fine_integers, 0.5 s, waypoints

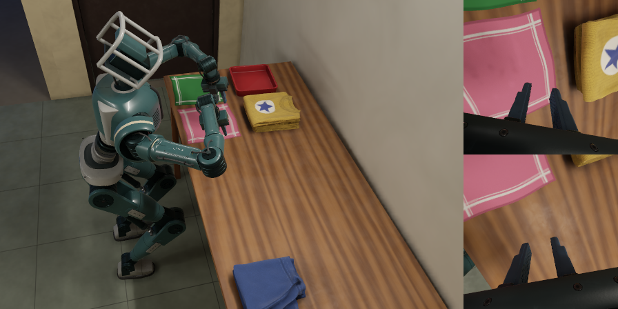R 385 -114 131, 32 13 -94, 93 -21 29, 31. L 440 100 131, 30 0 -95, 86 -44 27, 29. Base. Camera 15 -1431 1384, 22 67 -71, 96 -26 5
38456,-11446,13050,23124,18997,5115,3108,44004,9964,13070,25041,15680,3828,2924,0,0,0

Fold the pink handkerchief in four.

35575,-8350,12908,26692,15147,3399,3408,47036,11424,12787,28042,12062,2714,3224,13,0,0
